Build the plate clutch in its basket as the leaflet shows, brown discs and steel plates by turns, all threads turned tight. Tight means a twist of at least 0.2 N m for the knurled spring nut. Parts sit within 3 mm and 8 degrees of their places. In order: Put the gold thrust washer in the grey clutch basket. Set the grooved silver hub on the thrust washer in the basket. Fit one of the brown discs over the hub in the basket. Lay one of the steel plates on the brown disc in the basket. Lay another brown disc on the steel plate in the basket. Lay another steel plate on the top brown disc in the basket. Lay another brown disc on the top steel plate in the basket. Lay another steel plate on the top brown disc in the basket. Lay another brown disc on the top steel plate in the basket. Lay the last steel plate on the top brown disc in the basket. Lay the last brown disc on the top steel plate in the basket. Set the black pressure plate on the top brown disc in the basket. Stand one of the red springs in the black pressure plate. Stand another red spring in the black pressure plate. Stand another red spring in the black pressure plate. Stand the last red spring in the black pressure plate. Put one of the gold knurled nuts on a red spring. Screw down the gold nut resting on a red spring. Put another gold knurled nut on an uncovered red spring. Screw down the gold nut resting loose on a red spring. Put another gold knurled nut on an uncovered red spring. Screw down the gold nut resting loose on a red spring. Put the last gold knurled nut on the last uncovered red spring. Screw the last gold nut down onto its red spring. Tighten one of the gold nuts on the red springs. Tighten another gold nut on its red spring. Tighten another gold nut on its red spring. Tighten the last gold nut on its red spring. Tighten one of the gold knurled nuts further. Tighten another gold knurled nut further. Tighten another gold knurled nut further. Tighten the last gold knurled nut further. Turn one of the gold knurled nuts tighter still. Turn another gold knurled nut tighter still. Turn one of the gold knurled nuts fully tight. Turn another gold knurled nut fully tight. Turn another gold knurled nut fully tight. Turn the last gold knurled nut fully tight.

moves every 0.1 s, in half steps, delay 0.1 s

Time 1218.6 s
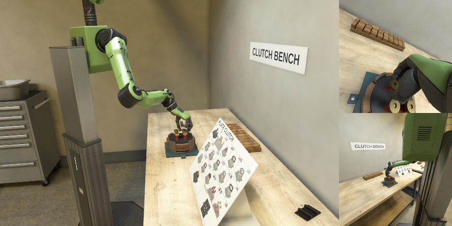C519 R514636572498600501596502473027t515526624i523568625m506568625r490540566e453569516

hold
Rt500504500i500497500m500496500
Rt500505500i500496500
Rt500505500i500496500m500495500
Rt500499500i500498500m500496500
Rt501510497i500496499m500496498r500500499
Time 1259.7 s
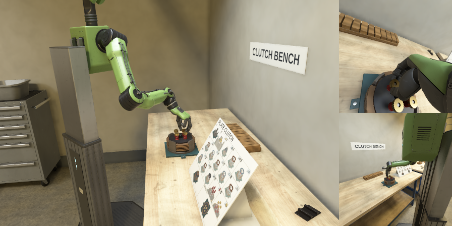C519 R513636573496600503589504455016t513533623i525562625m509566625r490543556e452573521

R493500504500518502500
R491500504500516502500
R490500502500510502500
Rt505529486m496477489
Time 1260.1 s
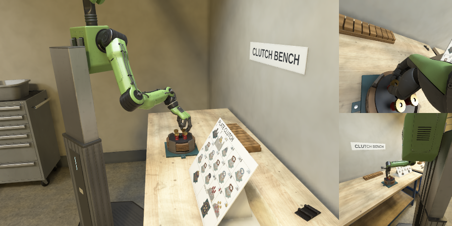C519 R514636573496600504584505446015t519534623i525561625m509566625r490543556e453575523

hold
hold
R494498500500500500500t496520491m501477489
Rt493512495i498486495m502482493
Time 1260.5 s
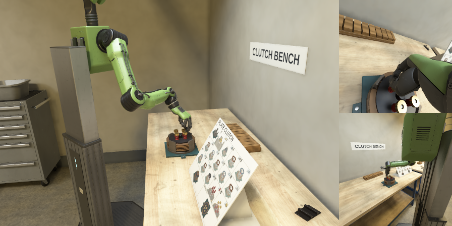C519 R515636574496600504584505446000t526550616i523557624m503563624r490543556e453576524

Rt494512494i498486495
Rt494514493m504482492
Rt494514493i497484494m502480492
Rt496514493
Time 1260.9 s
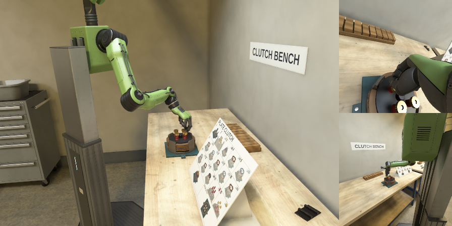C519 R515636574497600504584505447000t526551617i524557624m505563625r490543556e453576524

Rt495510495i497487494m500483492r500500501
Rt493495501i498498498m500492496r500498505
Rt490479505i500509501m500502499r500497507
Rt490474506i501513502m500505500r500499505
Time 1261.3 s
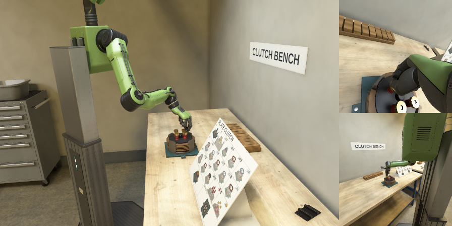C519 R515636574497600504584505447000t527550617i523557624m506563625r490541559e453575524

Rt487471507i500513502m500505500r500500506
Rt486476504i500505501r500500504
Rt495494501m500499499
Rt501503500i500499500
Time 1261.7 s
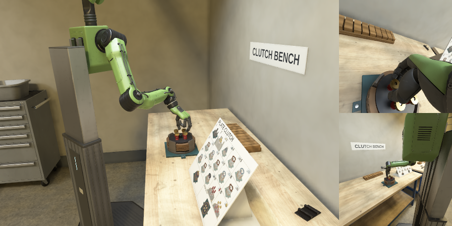C519 R513635574497600504584505446036t512519624i524570626m506570626r490540566e453576524

Rt503506500m500498499
Rt502504500i500499499m500498499
Rt501503500i500499499m500497499
hold
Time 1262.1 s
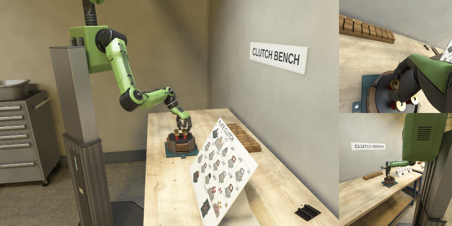C519 R513636574496600504584505446029t515525624i524568626m506570625r490540566e453576524

Rt500501500i500499500
R501500498500498500500m500496499
R502502491498496499500
R501502489496488499500m500496500
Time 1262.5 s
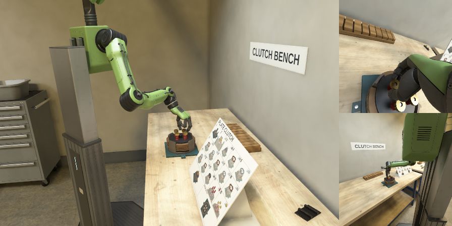C519 R514636573497600504585505447027t515526624i524567625m506568625r490540566e453575523

R500500494498478499500m500498500
R500500500500472498500m500501501
R500500502500470498500
R499500502500474498500m500502500
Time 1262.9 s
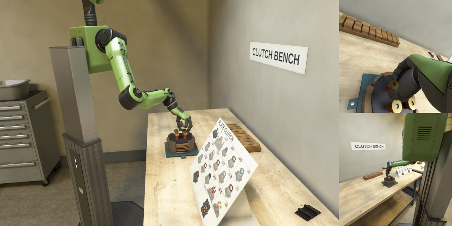C519 R514636572497600502592503461026t515526624i524567625m506566625r490540566e453572520

R498500500500480498500
Rm500501500
R500500500500496500500
hold
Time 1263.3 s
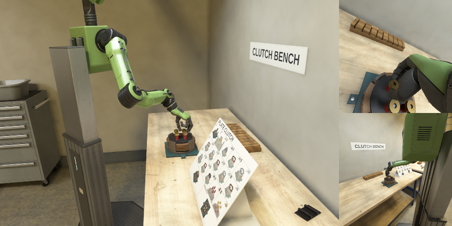C519 R514636572498600501596502472026t515526624i524567625m506567625r490540566e453569516

hold
Rt500501500i500499500m500499500
Rt500505500i500495500m500495500
Ri500495500
Rt500502500i500495500m500495500
Rt501506498i499497499m500498499
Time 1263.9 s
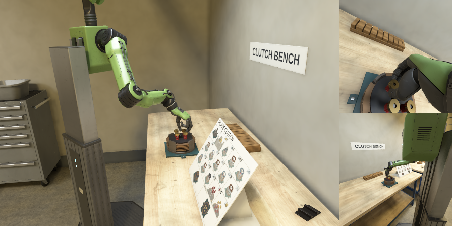C519 R514636572498600501596502473021t515528625i524564626m506564625r490540566e453569516

Rt502517495i498492497m500494497r500500497
Rt503527490i498487495m499489495
Rt503528489i498487495m499489495r500500497
Rt502524492i498488496m499490496r500500497
Rt502519494i498490497m500492497
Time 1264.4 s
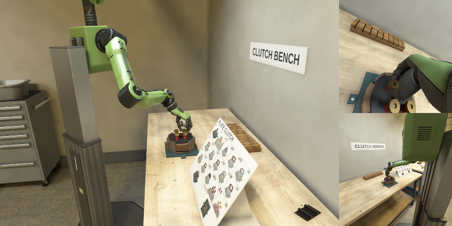C519 R514636572498600501596502473017t515530624i524563625m506562625r490540563e453569516

Rt503522492i498489496m500491496r500500497
Rt502520494i499490497m500493497r500501497
R494498501t503523492i499488496m500491496
R486498503500500502500t503528489i498486495m500488495r500501497
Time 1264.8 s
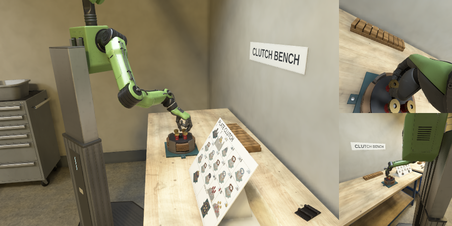C519 R514636572498600501596502473018t515530624i524563625m506562625r490541559e453569516

R485500506t503524491i497487496m500489495
Rt503526490i497483495m500486494r500501498
Rt503527488i497480493m499483492
Rt504530486i496477491m499480491r500501499
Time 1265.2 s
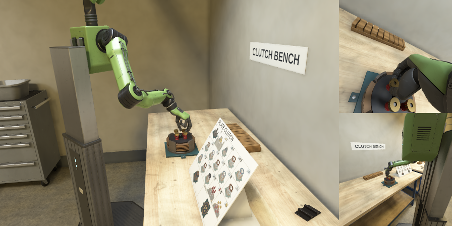C519 R513636572497600501596503473017t515533623i524566626m506565625r490542556e452569516

hold
hold
hold
R492500502500508502500
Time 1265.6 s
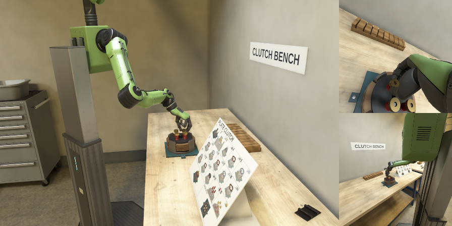C519 R513636573497600501596503473016t515534623i524565626m506565625r490543555e452569516

R492500502500514502500
R491500504500516502500
R489500505500514502500
R488500503500510502500
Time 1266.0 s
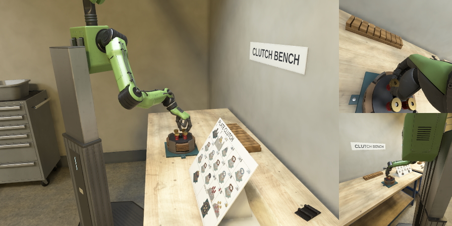C519 R513636573497600502593504465016t513534623i524565626m506565625r490543555e452571518

hold
hold
R490500502500508502500t508530486
R492500502500514502500
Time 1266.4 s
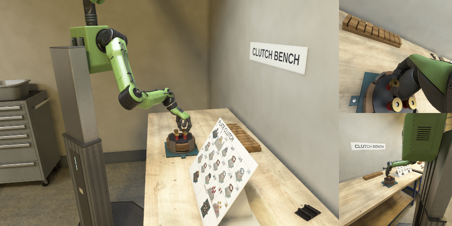C519 R513636573496600502592504462016t513534623i524565626m506565625r490543555e452572519

R491500504502518501500
R489500505502516501500
R489500505500510502500
hold
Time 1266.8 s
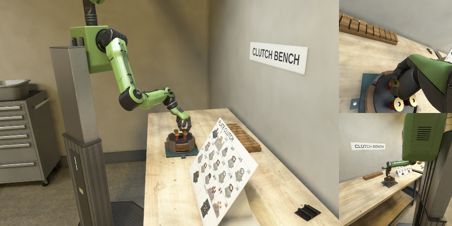C519 R513636573496600503588505453016t512534623i525565626m506565625r490543555e452574521

hold
R490500502500508502500t510529486m499479490
R492500502500514502500
R491500504500518502500
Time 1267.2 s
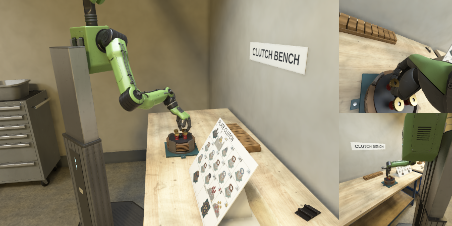C519 R513636573496600503586505450015t512534623i525565626m504564625r490543555e452574522

R487500505502516501500
R487500505500510502500t512529487i495477491m502481491
R488500503500506502500
hold
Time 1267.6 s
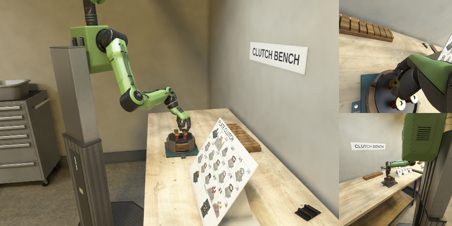C519 R513636573495600504582506443015t511535623i526565626m505564625r490543555e452576524

hold
R492500508500508502500i495474490
R493500506500514502500
R492500508500518502500
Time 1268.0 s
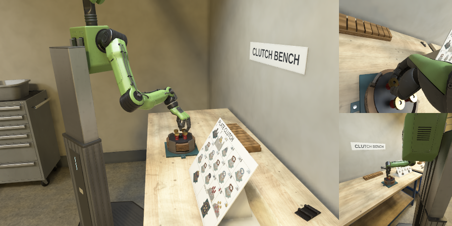C519 R513636572495600504580506440015t513534623i525566626m507563625r490543555e452576524

R490500509502516501500
R490500511502510501500t512529486i495474489m499482491
hold
hold
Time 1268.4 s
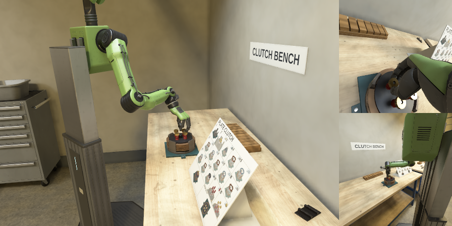C519 R513636572495600505575507434016t513534623i524566626m508563625r490543555e452578527

R497498503500500500500
hold
R495498505t513530486m497483492
Ri498475490m498489495
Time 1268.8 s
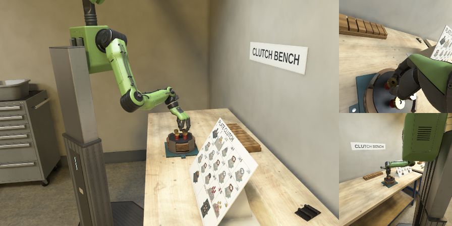C519 R512636571495600503575506434013t516534623i522566626m507557622r490543555e453577526

Ri498474490m498493497
hold
hold
hold
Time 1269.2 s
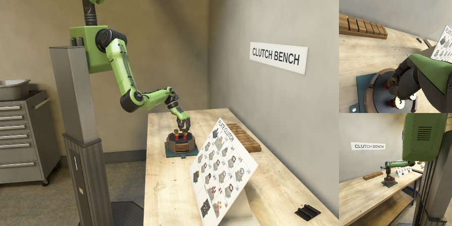C519 R512636572495600503575506434013t516534623i522566626m506557623r490543555e453577526

R499498502500500500500
hold
hold
hold
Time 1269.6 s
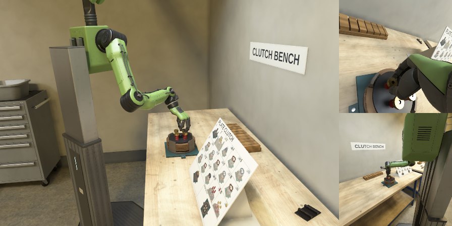C519 R512636571495600503576505435013t516533623i522566626m506556622r490543555e453577526

R498500500500500500500t509531486m500495498
hold
hold
hold
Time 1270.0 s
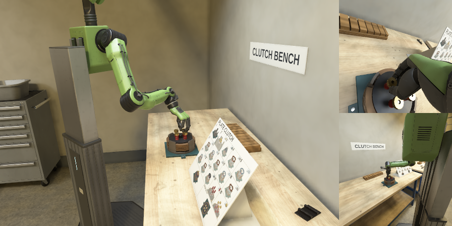C519 R512636571495600503576505436012t517534624i522566626m506556622r490543555e453577526

Rt507530486i498473489
Rt505521492i499482494m499497499
Rt501505499i501496499m500499500
Rt500499500i501501500m500501500
Rt500498500i500502500m500503500
Rt501497500i499503500m500504500
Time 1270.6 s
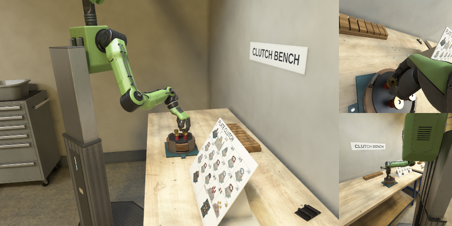C519 R512636571495600503576505435015t516532624i522568626m506556623r490543555e453577526

Rt501495500i500503500m500507501r500500501
R500500500t500495500i501503499m500510502r500499505
Rt499497500i502500499m500512502
Ri502497500m500513503r500499505
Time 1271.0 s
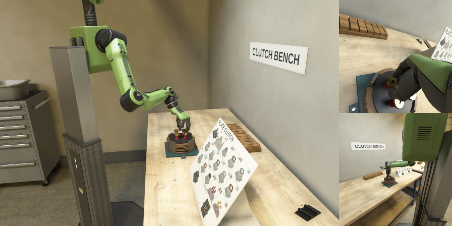C519 R512636572495600503576505435023t517527624i522571626m506559623r490542557e453577526

Ri501496500m500513503r500499505
Ri500495500m500513504r500499505
Rm499513504
Ri500496499r500499502
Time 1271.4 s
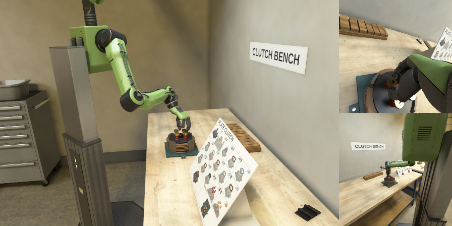C519 R512636572496600503576505435028t516526624i524570626m507569625r490541564e453577526

R498498500500502500500m499503501
R503490503501506498500t499500500i500497499m499501500
R507480502499504496500m499499500
R508472492497498495500m500497499
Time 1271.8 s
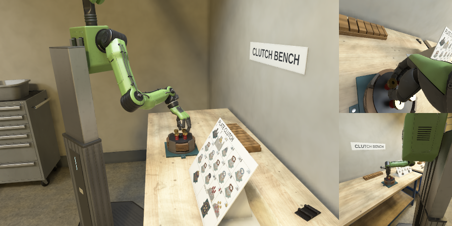C519 R513635572496600503575505434030t516526624i524568625m506575627r490540566e453577526

R506474482496490493500i500499500m500495499
R505484470496484491500i500502501m501495499
R503494464496480493500m500496499
R501500465495476495500
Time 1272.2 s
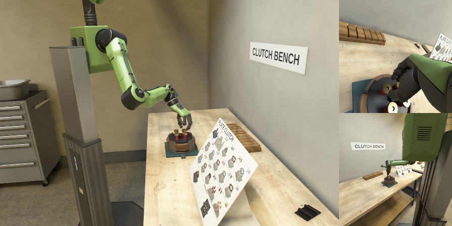C519 R515630568501600500579499438027t515526624i524566625m506570626r490540566e455572521

R501500471497476497500
R499500480497482497500
R497500488498488499500
R497500495500494500500
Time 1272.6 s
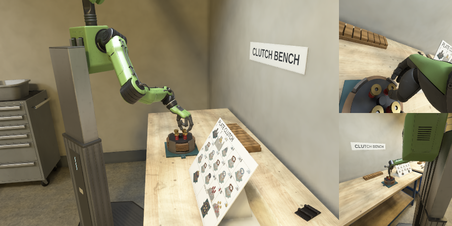C519 R515630562504600498587495451027t515526624i524567626m506568625r490540566e457562512

hold
R500500500500500500500
hold
hold
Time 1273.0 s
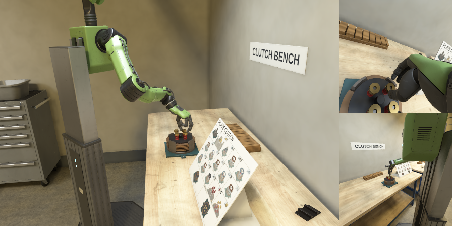C519 R515630561504600498589495454027t515526624i524567626m506568625r490540566e458560510

R500506500500496500500
R500510500500492502500
R500514500500492502500
R500516500500492502500
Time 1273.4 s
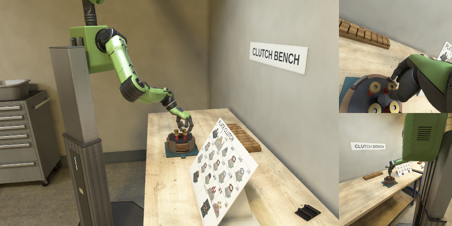C519 R515632561504600498590496457027t515526624i524567626m506568625r490540566e457560510

R498520500501496504500
R498520500
R500512502502500501500
hold
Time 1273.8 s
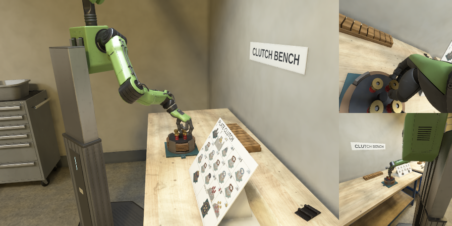C519 R515636561501600499591498459027t515526624i524567626m506568625r490540566e456562511

hold
Rt500504500i500494500m500495500
hold
Ri500494500m500495500
Ri500498499m500499499
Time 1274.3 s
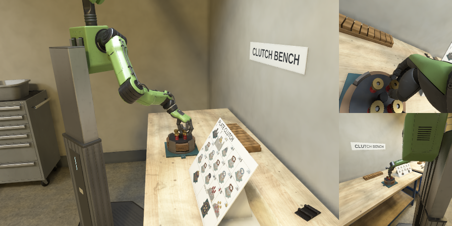C519 R515636561502600500591498459021t515528624i524564626m506565625r490540566e456562511

Rt501512496i499493497m500495497r500501498
Rt502523492i498489495m500490495r500500497
Rt503527490i498487495m500488495r500500497
Rr500500497
Ri498487496r500500497
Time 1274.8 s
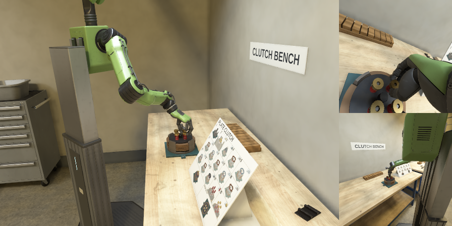C519 R515636561502600500591498459017t514530624i524561625m506563624r490540563e456562511

Ri497487496m499488495r500500497
R500498500r500501497
hold
Rt504527490i498486495r500501497
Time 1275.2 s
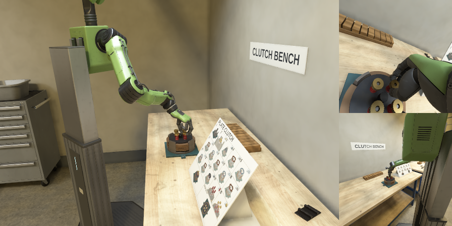C519 R515636561502600500591498459017t514530624i524561625m506563624r490541559e456562511

R494498500t505533486i497483494m500485494
R486498501500500502500t505533485i497483493m500485493r500501498
R486500501t505534485i496481492m500482492
Rt505532486i496479492r500501499
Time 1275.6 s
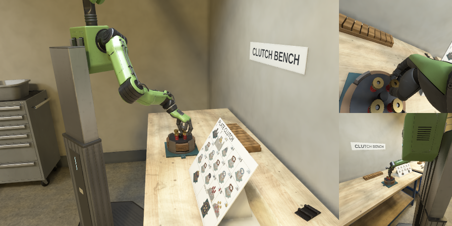C519 R514636561501600500591499460016t515532623i525563626m506564625r490542556e455562511

R488498503m499480491
hold
hold
R492500502500508500500
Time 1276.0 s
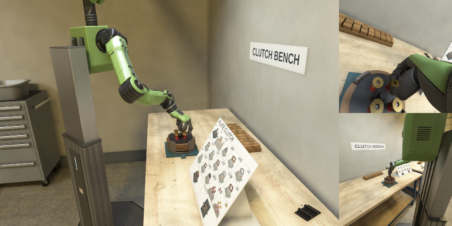C519 R514636561501600500591499460017t516533623i525563626m508565626r490543556e455562511

R494500501500516500500
R491500504500518500500
R489500505500516502500
hold
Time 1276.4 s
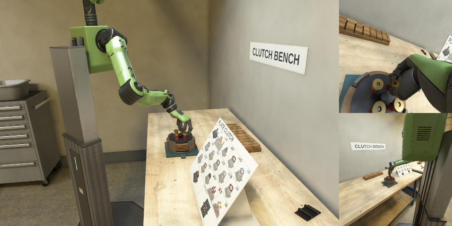C519 R514636561501600500587499451017t514532623i525563626m509565626r490543556e455564512

Rt507530486
hold
hold
R492500502500508500500
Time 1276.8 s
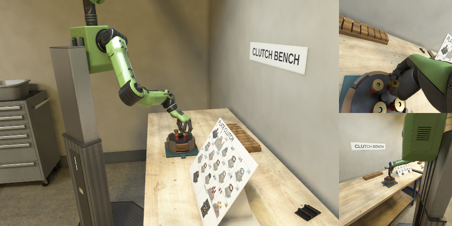C519 R514636561501600500586499449017t515532623i525563626m509565626r490543556e454566513

R494500501500516500500
R493500504500518500500
R491500504500516502500
R491500504500510502500
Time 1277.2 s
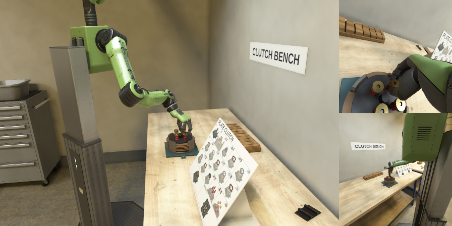C519 R514636561501600499581499441017t515532624i525563626m509565626r490543556e454568515

hold
hold
R491500504500508500500t507531486
R493502504500516500500i495478491m496479489
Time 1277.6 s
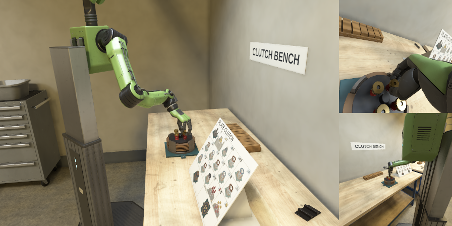C519 R514636561501600499579499439017t515532624i525563626m509565626r490543556e454569516

R491500504500518500500
R489500505500516502500
R489500505502512501500t506531486i494477491m502485494
R491500504i494476490
